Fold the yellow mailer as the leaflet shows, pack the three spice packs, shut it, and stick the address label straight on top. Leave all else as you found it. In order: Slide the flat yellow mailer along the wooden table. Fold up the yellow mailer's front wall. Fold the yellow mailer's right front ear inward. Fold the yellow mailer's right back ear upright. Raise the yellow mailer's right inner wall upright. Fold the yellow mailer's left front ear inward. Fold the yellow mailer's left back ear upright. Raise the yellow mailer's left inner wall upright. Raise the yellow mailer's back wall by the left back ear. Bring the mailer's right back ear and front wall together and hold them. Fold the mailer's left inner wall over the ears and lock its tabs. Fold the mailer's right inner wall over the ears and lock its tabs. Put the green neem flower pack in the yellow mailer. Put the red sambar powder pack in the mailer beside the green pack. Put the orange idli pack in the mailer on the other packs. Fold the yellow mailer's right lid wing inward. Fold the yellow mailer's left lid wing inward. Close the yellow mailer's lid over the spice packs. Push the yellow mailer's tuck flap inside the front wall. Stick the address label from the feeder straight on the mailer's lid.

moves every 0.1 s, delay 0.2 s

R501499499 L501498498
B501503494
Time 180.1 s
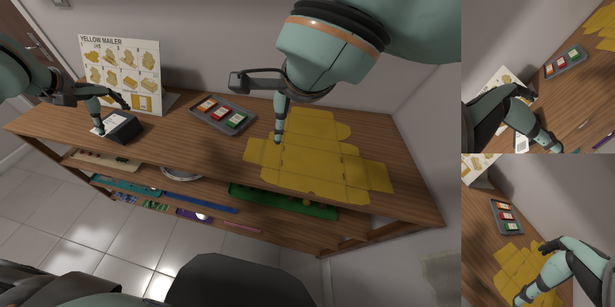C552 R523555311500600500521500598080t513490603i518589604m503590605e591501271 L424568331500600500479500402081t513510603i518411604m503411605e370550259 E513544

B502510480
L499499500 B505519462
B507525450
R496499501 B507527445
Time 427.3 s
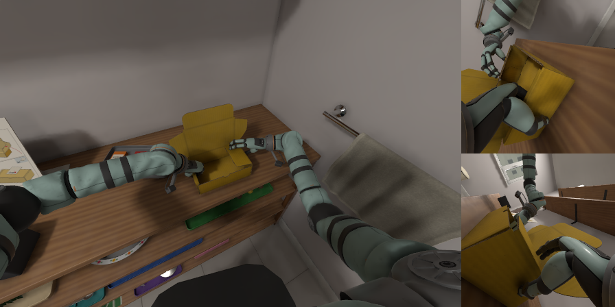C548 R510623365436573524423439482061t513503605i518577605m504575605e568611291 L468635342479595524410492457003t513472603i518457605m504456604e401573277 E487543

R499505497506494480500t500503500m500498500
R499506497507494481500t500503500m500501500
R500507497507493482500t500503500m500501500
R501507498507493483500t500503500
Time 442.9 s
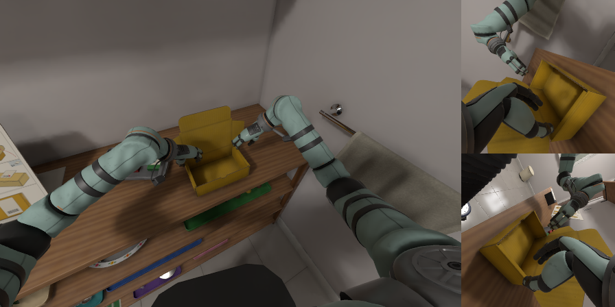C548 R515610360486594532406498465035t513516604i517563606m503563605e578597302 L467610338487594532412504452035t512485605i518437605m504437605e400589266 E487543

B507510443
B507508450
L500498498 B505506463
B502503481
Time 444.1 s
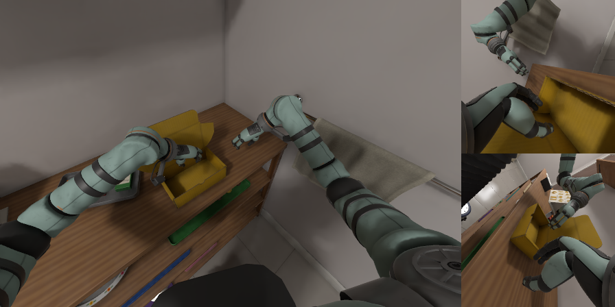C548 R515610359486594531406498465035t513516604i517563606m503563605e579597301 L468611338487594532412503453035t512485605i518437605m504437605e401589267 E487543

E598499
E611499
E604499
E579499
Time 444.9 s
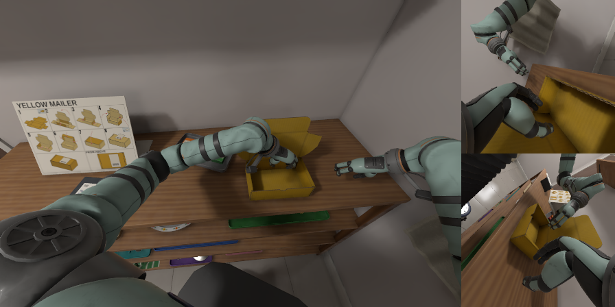C547 R591611325507594534404498528035t513516604i517563606m503563605e608597240 L541611336508594533401503514035t512485605i518437605m504437605e445589319 E524543

hold
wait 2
L474499497498492501500t500504500i500495501m500496500
L448499495496485501500t500510500i500490501m500490500
L438499495495483501500t500514500i500486500m500486500
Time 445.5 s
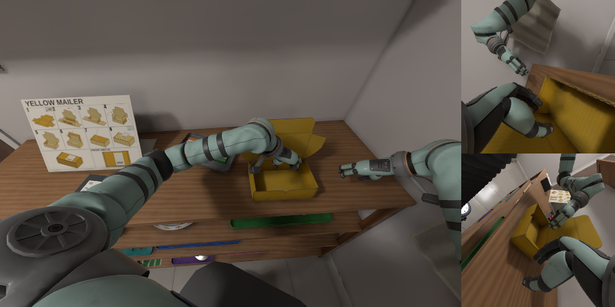C547 R592611324508594534404497529035t513516604i517563606m503563605e608597239 L540611336508594533401503514035t512485605i518437605m504436605e446589320 E524543

L438499497495484502500
L439498501496489502500e448490485
L440497507496494502500
L442495515497502502500
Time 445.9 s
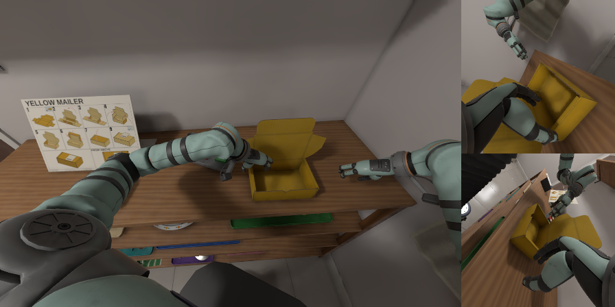C547 R593610324508594534404498529035t513516604i517563606m503563605e608597239 L514611334499596527401502490062t512498605i518423605m504423605e424588316 E524543

L445493522499509501500e455475479
L453495533500515501500e471481485
L463499543500519501500e491489497
L483506551500519501500e516503512
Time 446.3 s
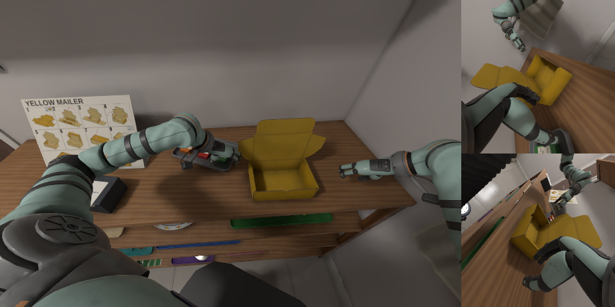C547 R593611324508594534404498529035t513516604i517563606m503563605e608597239 L490609342500597524400501497065t512499605i518422605m504422605e401579307 E524543

L503512555500518500500e538513525
L515516555501517500500
L518516549501515501500
L513508528501509501500
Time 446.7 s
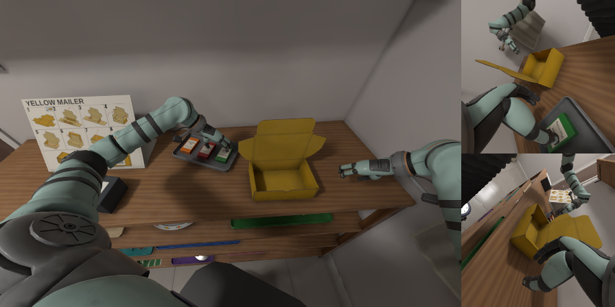C547 R593611324508594534404498529035t513516604i517563606m503563605e608597239 L485614365507597522403501526065t512499605i518422605m504422605e407579311 E524543

L505500507
hold
hold
hold
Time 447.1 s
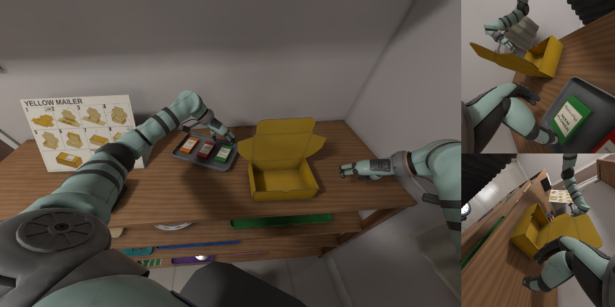C547 R592611324508594534404498529035t513516604i517563606m503563605e608597238 L489617375509597522407501537065t512499605i518422605m504422605e421581318 E524543

hold
L502499500
L502499499
L501498499
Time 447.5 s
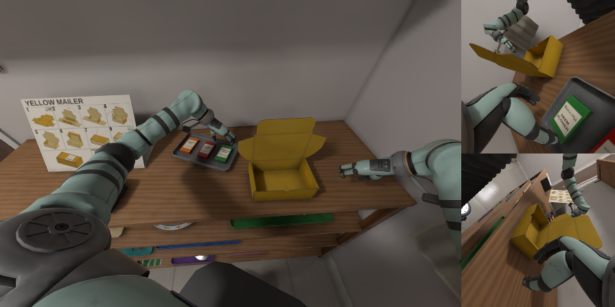C547 R593611324508594534404498529035t513516604i517563606m503563605e608597239 L489617375509597522407500536065t512499605i518422605m504422605e421581318 E524543

hold
hold
hold
L500511498
L500523497
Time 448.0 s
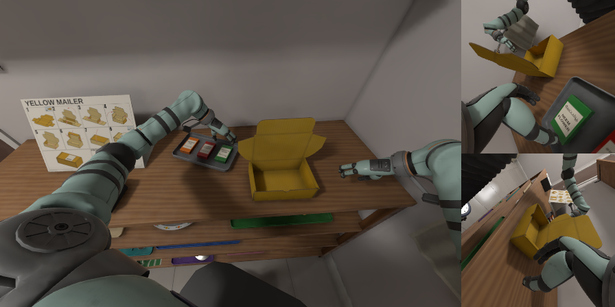C547 R593610324508594534404498529035t513516604i517563606m503563605e608597239 L489617375509597522407500536065t512499605i518422605m504422605e422581319 E524543

L500526497
L499525497501499500500
L500522497
L500518498
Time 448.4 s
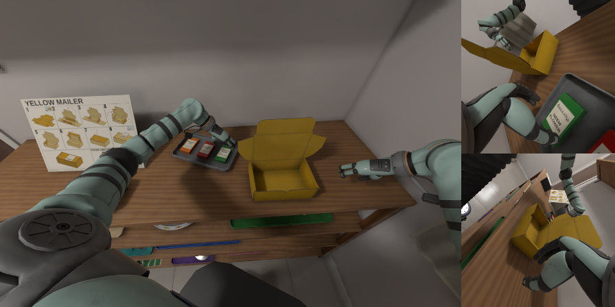C547 R593610324508594534404498529035t513516604i517563606m503563605e608597239 L489626375509597522407500536065t512499605i518422605m504422605e423585317 E524543

L500513499
L500508499
L500503498
L500501498
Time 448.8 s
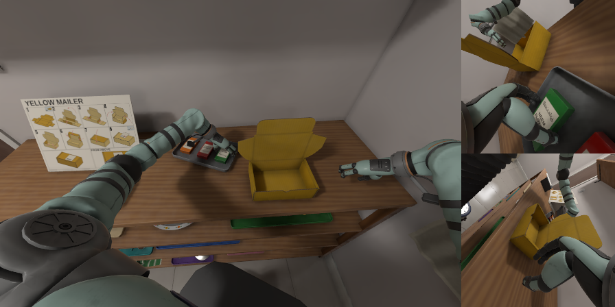C547 R593610324508594534404498529035t513516604i517563606m503563605e608597239 L489635375509597523406500535064t512499605i518422605m504422605e424589315 E524543

hold
Lm500498500
Lt500499500i500504500m500502500
Lt500497500i500506500m500505500
Li500506500
Lt500497499i500506500m501505500
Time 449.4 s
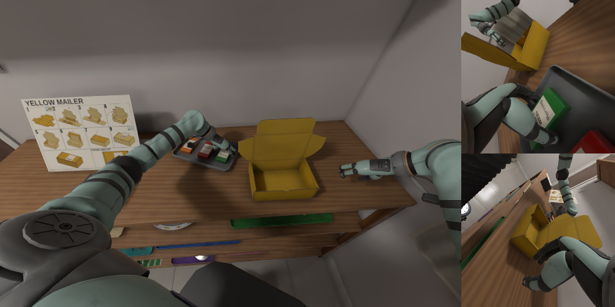C547 R593610324508594534404498529035t513516604i517563606m503563605e608597239 L489636375509597523406501535064t512499605i518423605m503423605e424590315 E524543

Lt500497500i500506500m501505500
Lt500496500i500505500m500505500
Lt500495500i500505500m500505500
Lt500501500i500501500m500505500
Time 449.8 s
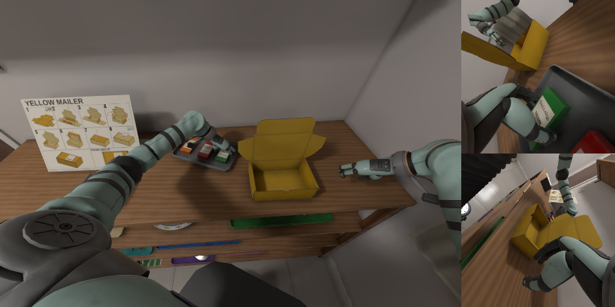C547 R593610324508594534404498529035t513516604i517563606m503563605e608597239 L489636374509597523406500535053t513496604i518430605m504429605e424590315 E524543

Lt500497500i500502500m500501500
Lt500488500i500507500m500502500
Lt501479498i500512499m500504499
Lt501478498i500513498m500506499
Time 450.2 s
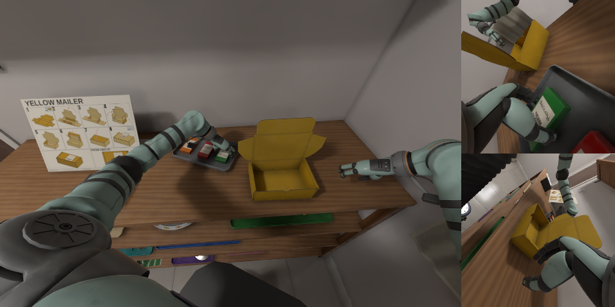C547 R593610324508594534404498529035t513516604i517563606m503563605e608597239 L489636374509597523406500535050t513495605i518432605m503433605e424590315 E524543

Lt501478497i500515497m500509498
hold
hold
hold
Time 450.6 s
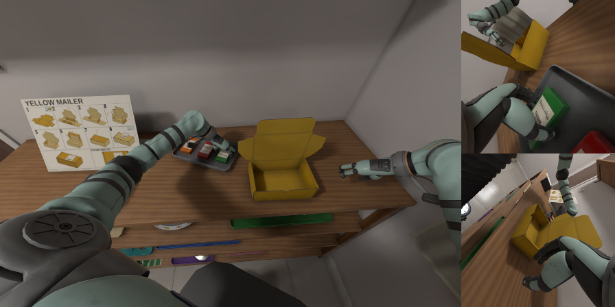C547 R593610324508594534404498529035t513516604i517563606m503563605e608597239 L489636374509597523406500535046t512492605i518434605m503433605e424589315 E524543

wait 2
L500497499
L500488499
L500476499
L500461499
L500453499
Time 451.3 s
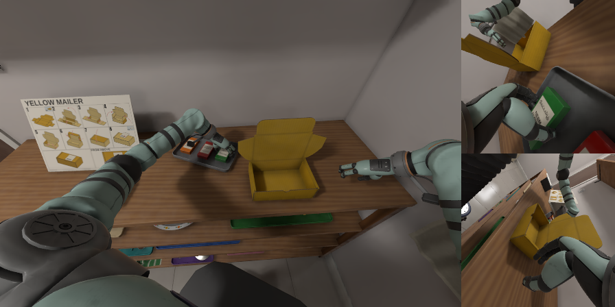C547 R593610324508594534404498529035t513516604i517563606m503563605e608597239 L489633374509597523406500535046t512492605i518434605m503433605e424589315 E524543

L500468499
L500489498
hold
hold
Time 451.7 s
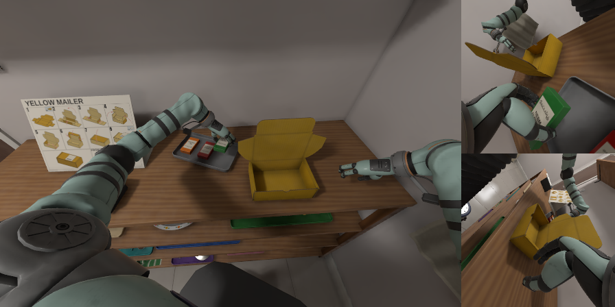C547 R593610324508594534404498529035t513516604i517563606m503563605e608597239 L489618375509597523406500535046t512492605i518434605m503433605e421582318 E524543

hold
hold
L499498498
L499497498
Lt502478497
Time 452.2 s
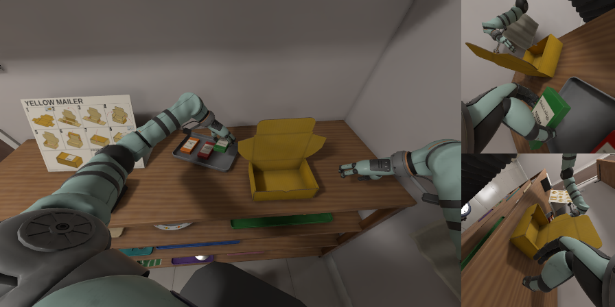C547 R593610324508594534404498529035t513516604i517563606m503563605e608597239 L489618374509597523406500535046t512492605i518434605m503433605e421582318 E524543

hold
hold
L490489475500493500500
L481479450500485500500
L482476439500482500500
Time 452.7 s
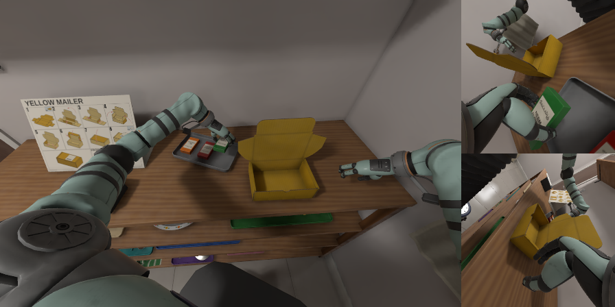C547 R593610324508594534404498529035t513516604i517563606m503563605e608597239 L489618374509597523406500535046t513492605i518434605m503433605e420581318 E524543

L491479439499481500500
L515489445498481500500e485493490
L539498454498481500500e513510507
L553504465499482499500e535522519
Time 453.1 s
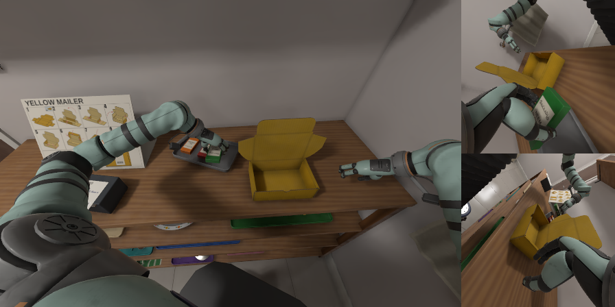C547 R593610324508594534404498529035t513516604i517563606m503563605e609597239 L483609351502597525400499510046t513492605i518434605m503433605e399575306 E524543

L559505474500486499500e551527523
L562504484
L564502494500500499500
L564502500500504499500
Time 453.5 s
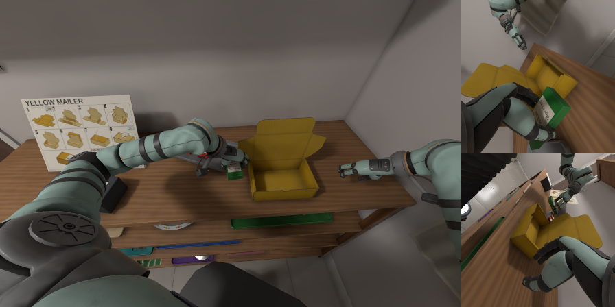C547 R593611324508594533404498529035t513516604i517563606m503563605e608597239 L503611335495597524401499483046t513492605i518434605m503433605e412583313 E524543

L564502504500506499500
L563505507500507499500
L559512507500507499500
L542530504501505499500
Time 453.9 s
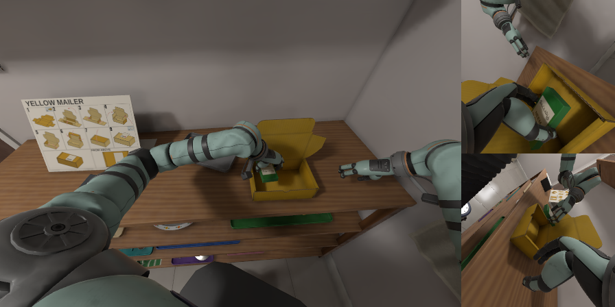C547 R593611324508594534404498529035t513516604i517563606m503563605e608597239 L532613336496597524401499487046t513492605i518434605m503433605e440588321 E524543

L522546501501503499500
L506542500
L499528500
L498517500
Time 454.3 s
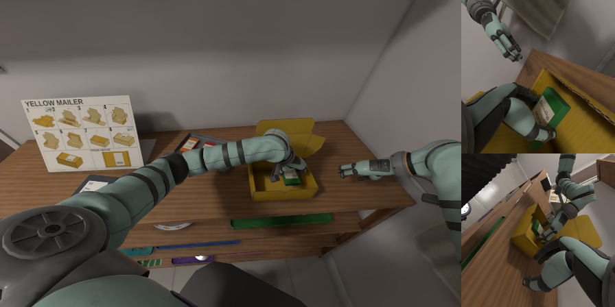C547 R592611324508594534404497529035t513516604i517563606m503563605e607597239 L551626338497597524400499494046t513492605i518434605m503433605e457592318 E524543

L498510500
L499504500
hold
hold
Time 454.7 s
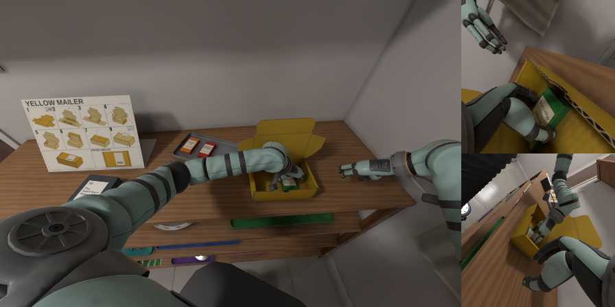C547 R593611324508594534404498529035t513516604i517563606m503563605e608597239 L551636338498597524400500495046t513492605i518434605m503433605e457596315 E524543

hold
hold
hold
L498498500
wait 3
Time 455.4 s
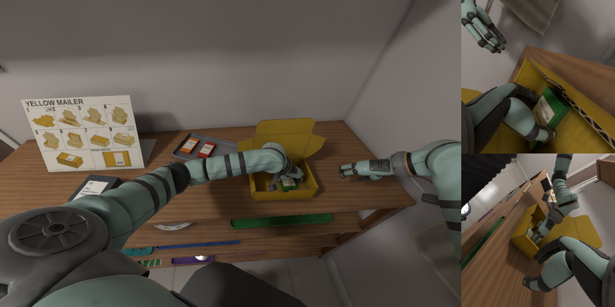C547 R593611324508594534404498529035t513516604i517563606m503563605e608597239 L551636338498597524400500495046t513492605i518434605m503433605e457596315 E524543

Lt501489499i499507499m500504499
Lt500499500i500501500m500501500
Lt500501500i500499500m500499500
Lt500501500i500498500m500498500
Lt500501500i500498500m500497500
Lt500502500i500497500m500497500
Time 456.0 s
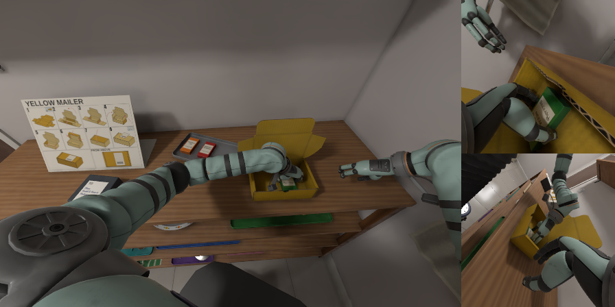C547 R593611324508594534404498529035t513516604i517563606m503563605e608597239 L551636338498597524400500495049t513495605i518433605m503433605e457596315 E524543

Lt500507500i500490500m500491500
Lt500506500
Lt500503500
Lt500499500
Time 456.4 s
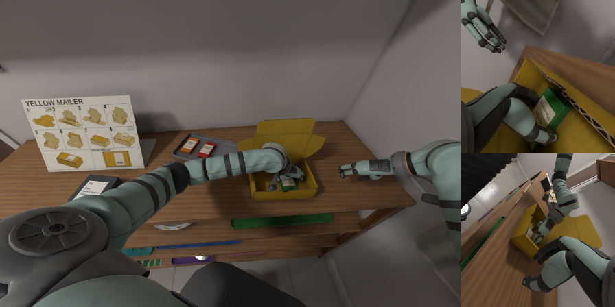C547 R593611324508594534404498529035t513516604i517563606m503563605e608597239 L551636338498597524400500495057t513497605i518428605m503428605e457596315 E524543

Lm500499500
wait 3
L498484499
L498457499
L487446497500499500500e492482513
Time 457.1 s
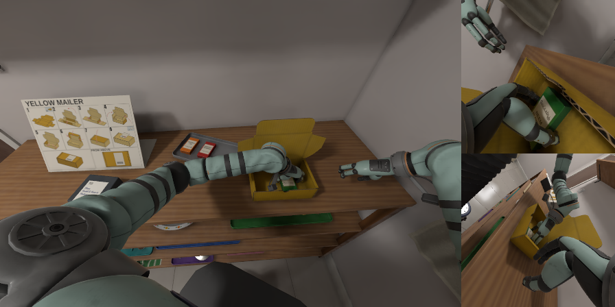C547 R593611324508594534404498529035t513516604i517563606m503563605e608597239 L551636338498597524400500495065t513500605i518422605m503422605e457596315 E524543

L467453495500497500500
L450467493499495500500
L440483492499493500500
L435492492499493501500
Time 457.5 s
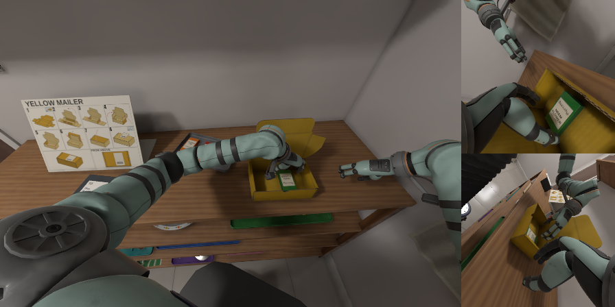C547 R592611324508594534404497529035t513516604i517563606m503563605e607597239 L544617337498597525400500493065t513500605i518422605m503422605e450590320 E524543

L434495494499494501500
L435495498499498501500
L436494506499503501500e438481479
L438493515499508501500e443476476
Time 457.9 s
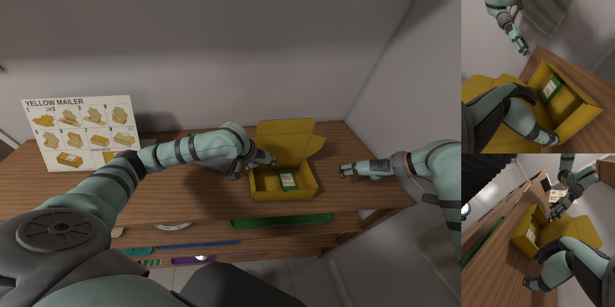C547 R593611324508594534404497529035t513516604i517563606m503563605e608597239 L517612334497597524401501483065t513500605i518422605m503422605e425587317 E524543

L440493524500513501500e451471476
L446495534500516501500e467476482
L454499544500517501500e487489492
L464505552500517500500
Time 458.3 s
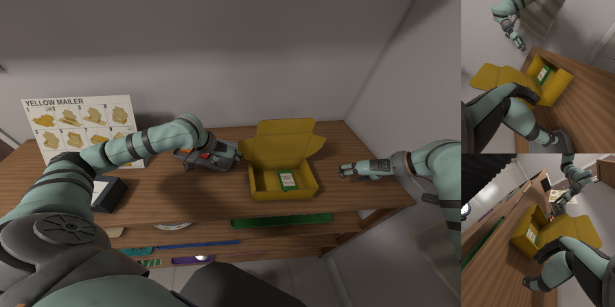C547 R593611324508594534404498529035t513516604i517563606m503563605e608597239 L490609341499597524400500495065t513500605i518422605m503422605e400576307 E524543

L473511557500516500500
L479515560500515501500
L482516560501514501500
L488512544501511501500
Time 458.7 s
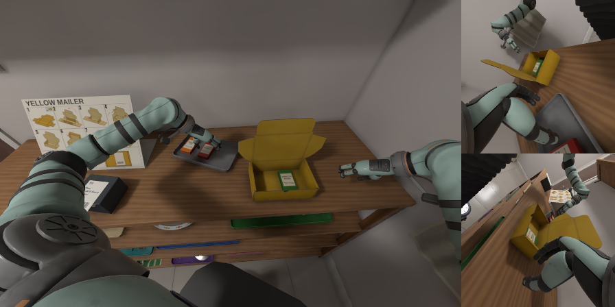C547 R593611324508594534404498529035t513516604i517563606m503563605e608597239 L474612363506597523402501521065t513500605i518422605m503422605e400575307 E524543

L495505519
hold
hold
hold
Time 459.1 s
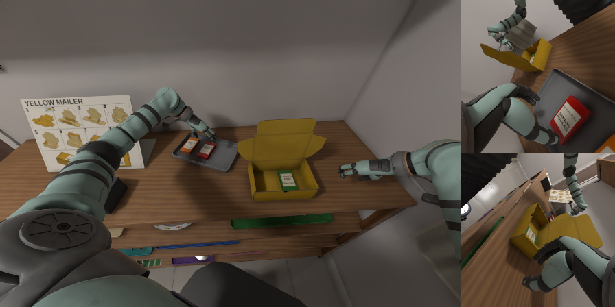C547 R593611324508594533404498529035t513516604i517563606m503563605e608597238 L468617381509597522407501536065t513500605i518422605m503422605e414577316 E524543

hold
L501499499500500500500
L502499499
L502499499
